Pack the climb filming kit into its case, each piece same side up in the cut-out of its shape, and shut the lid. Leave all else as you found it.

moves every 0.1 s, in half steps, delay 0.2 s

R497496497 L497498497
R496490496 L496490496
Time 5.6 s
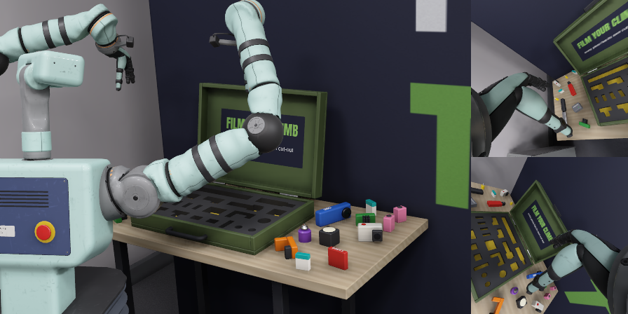C516 R506587707500600500520500598081t513490603i518589604m503590605e508600638 L421589745500600500479500402080t513510603i518411604m503410605e343562712

R495476494501500499500e498480491 L495476494501500499500e503480489
R495462491e495460483 L495462494e502460482
R493450490e491442478 L495448491e505452479
R496444493e487434480 L496444493e509456481
R497450497e487438480 L497452497e509460486
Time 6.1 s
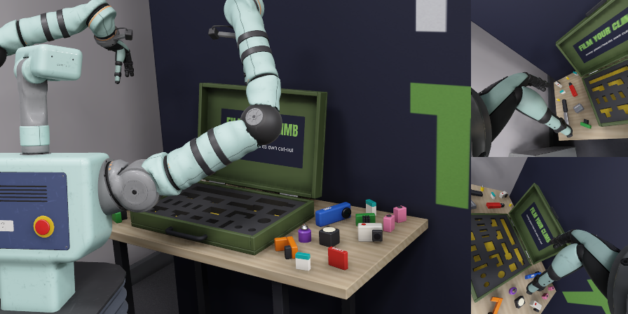C516 R505580706501600500520500598081t513490603i518589604m503590605e507591635 L421581744500600500479500402080t513510603i518411604m503410605e343554708

R499458501e490444480 L497460503e508462490
R498462504e491446481 L498462504e506462492
R499458501e490442480 L499460501e506462489
R497456500e487440480 L497458500e506462489
R496460498e487440480 L497462500e506464492
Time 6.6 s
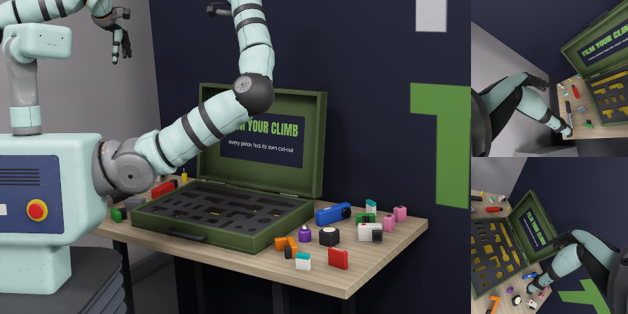C516 R506568706501600500520500598081t513490603i518589604m503590605e503573630 L421569745500600500479500402080t513510603i518411604m503410605e344543704

R497466500e487444480 L497470500e506466495
R497478503500500500500e492454483 L497480503e504472499
R497492503e495476488 L498494504
L497500503500500500500
hold
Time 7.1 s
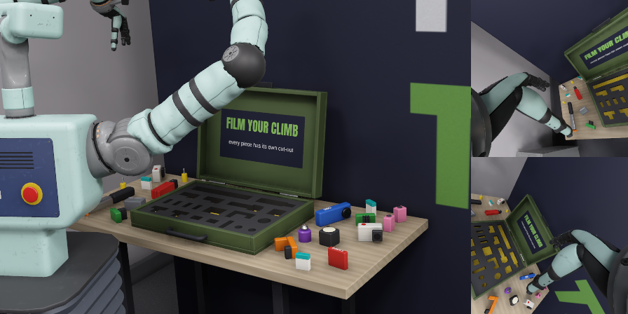C516 R505561706500600500521500598081t513490603i518589604m503590605e500560625 L421562745500600500479500402080t513510603i518411604m503410605e345534703

hold
R496494496 L496492496500500500500
hold
L499498493499500499500
L505502493497500494500
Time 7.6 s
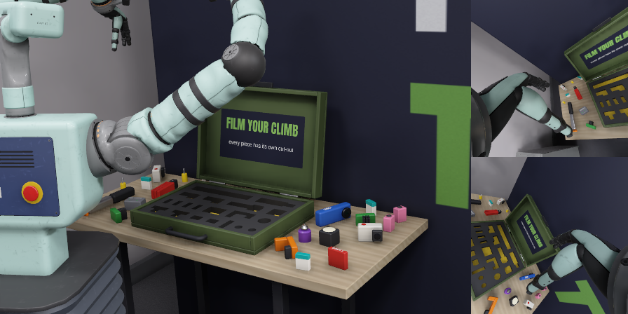C516 R506561707500600500520500598081t513490603i518589604m503590605e500560625 L421562746500600500479500402080t513510603i518411604m503410605e345534703

L510504491495500491500e504502499
L516506488492500488500e504500496
L524510481490498482500e504500499
L531512475484498477500e503500500
L535514471480496472500e504502502
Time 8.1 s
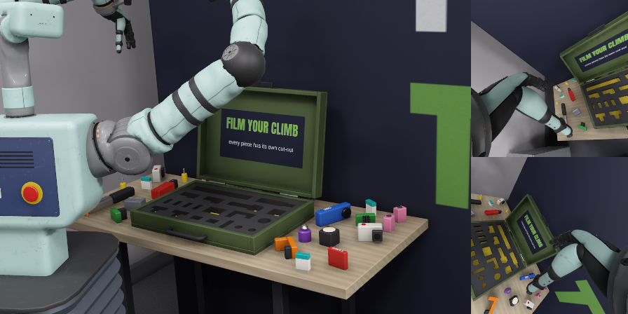C516 R506561707500600500520500598081t513490603i518589604m503590605e500560625 L426565743510599493480495402080t513510603i518411604m503410605e345535703

L541514465476494468500e504502502
L547512463471490465500e504504502
L550510460464486460500e504504502
L553506454458484457500e503502503
L555498453451478452500e503502503
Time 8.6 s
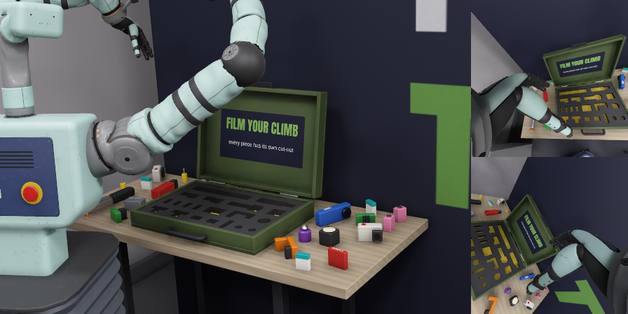C516 R506561706500600500520500598081t513490603i518589604m503590605e500560625 L440569733541586471483476404080t513510603i518411604m503410605e346535703

L556492455442472450500e504504502
L554486462435466449500e506504503
L551478473428458447500e503504503
L543468482423458445500e500504506
L528458486438470443500e487506515
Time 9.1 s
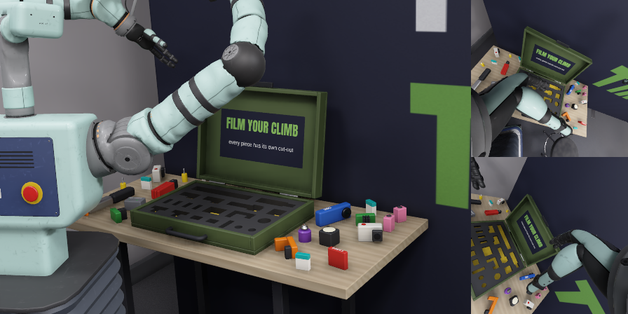C516 R506561706500600500520500598081t513490603i518589604m503590605e500560625 L456566722579541454488437423080t513510603i518411604m503410605e346535703

L505442482462486440500e468508527
L483430481482494438500e456510532
L469418496489486437500
L466406531486468437500
L460406569480450442500e482510516
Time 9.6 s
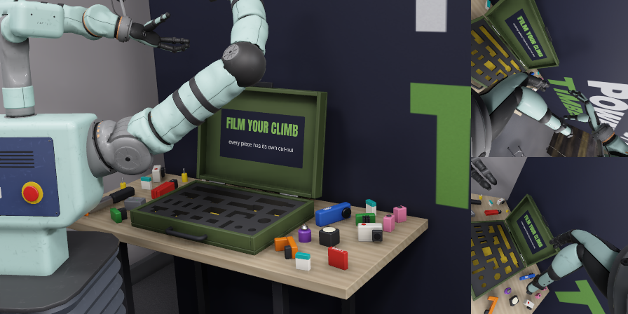C516 R505561706500600500520500598081t513490603i518589604m503590605e500560625 L459547719589468469456426450080t513510603i518411604m503410605e337537709

L447424597475436452500e487510515
L427456610473426465500e488510514
L408486607473420479500e488508511
L393514600472416496500e490508509
L384538581468418513500e491506508
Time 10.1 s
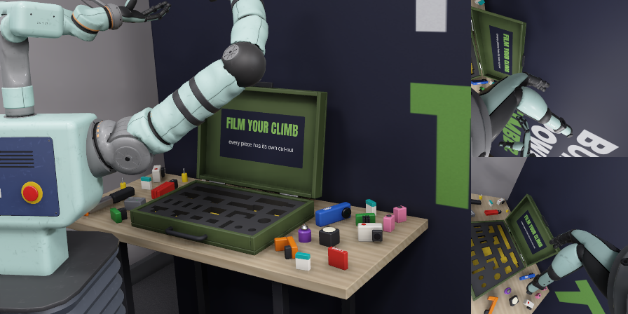C516 R506561706500600500520500598081t513490603i518589604m503590605e500560625 L442531747569435532463431438080t513510603i518411604m503410605e332539713

L380554558466422528500e493506507
L386560538454430520500e496504504
L418548520443442470500e511502501
L457528509447450424500
L479522503455452406500
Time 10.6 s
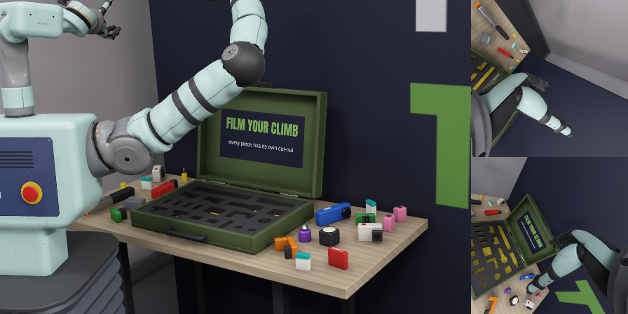C516 R505561706500600500520500598081t513490603i518589604m503590605e500560625 L411546764531465588503407462080t513510603i518411604m503410605e329540714

L485522498459450402500
L489522491462446402500
L492522485465446408500e522500494
L497522481466446412500e520502498
L504520480467444416500e519502497
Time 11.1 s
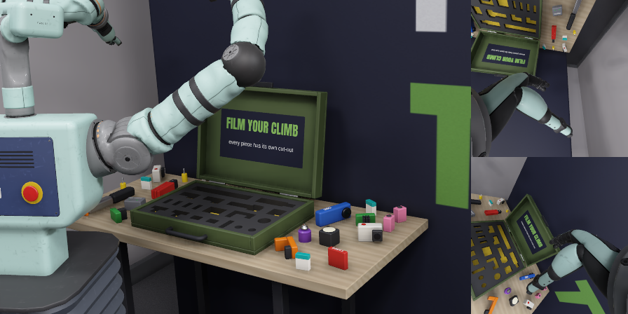C516 R506561706500600500520500598081t513490603i518589604m503590605e500560625 L406554764471499596439423481080t513510603i518411604m503410605e334539712

L508516479471444421500e519498494
L513516475473444425500e517500495
L514510474474446429500e516500497
L515508475475446436500e514500495
L518506478476448441500e517500495
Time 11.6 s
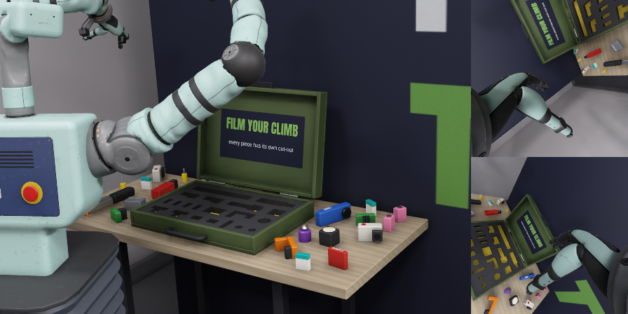C516 R506561706500600500520500598081t513490603i518589604m503590605e500560625 L409562757449563559416478451080t513510603i518411604m503410605e339539711

L517502480479450444500e513502496
L517498480480452451500e513502496
L516496482481456455500e514500495
L516496485483460461500e510500496
L513496485485464465500e511502498
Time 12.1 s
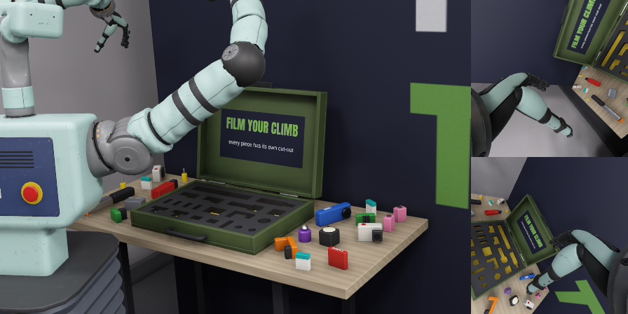C516 R506561707500600500520500598081t513490603i518589604m503590605e500560625 L415564750470593522443501418080t513510603i518411604m503410605e343538709

L512494486486468470500e509502498
L510494491490470474500e509502498
L509494492491474478500e509500498
L505496493492480483500e507502499
L502496493494486487500
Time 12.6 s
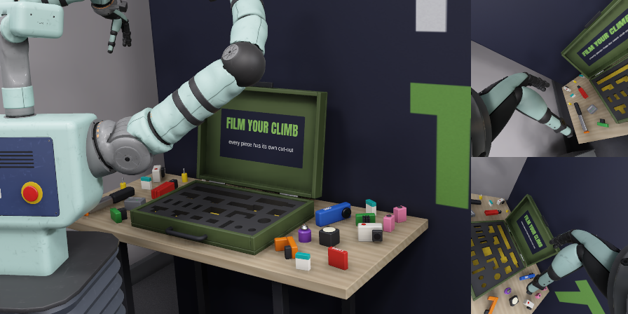C516 R506561706500600500520500598081t513490603i518589604m503590605e500560625 L420564747493600504472502404080t513510603i518411604m503410605e345538708

L500494494495492491500
L497496497499496496500
hold
L497496497500500500500
hold
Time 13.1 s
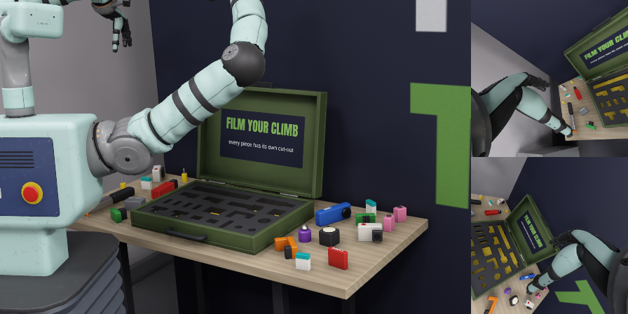C516 R506561706500600500520500598081t513490603i518589604m503590605e500560625 L421563746500600500479500402080t513510603i518411604m503410605e345538708

hold
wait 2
L493496498
L492494497
hold
hold
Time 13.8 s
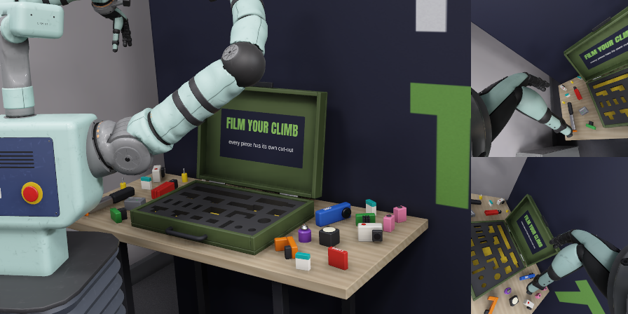C516 R506561706500600500520500598081t513490603i518589604m503590605e500560625 L421563746500600500479500402080t513510603i518411604m503410605e344538708

hold
L496512504t500495501i500505501m500505500
L494532514t500490501i500510501m500511500
L490560522500502500500t500489501i500512501m500512500
L490582528500504500500t500488500i500511500m500512500
